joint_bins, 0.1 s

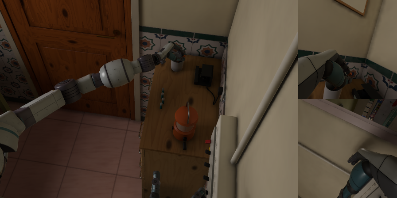R joints 85 18 -1 112 37 -69 96, 778 -185 647, 49 85 17, 86 -51 9, 119, tips 21 -14 152, 30 130 154, 6 130 155. L joints 77 48 -28 56 8 -36 93, 999 743 157, 81 -1 -59, -26 -90 -35, 4, tips 22 -45 153, 30 -69 155, 6 -70 154. Torso joints 473. Camera 638 -524 1618, 8 56 -83, 99 -11 1

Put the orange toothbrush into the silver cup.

128 128 128 128 128 128 128 255 128 128 128 128 128 128 128 128 128 128 128 128 128 128 128 128 0 128 128 128 128 128 128 128 128 128 128
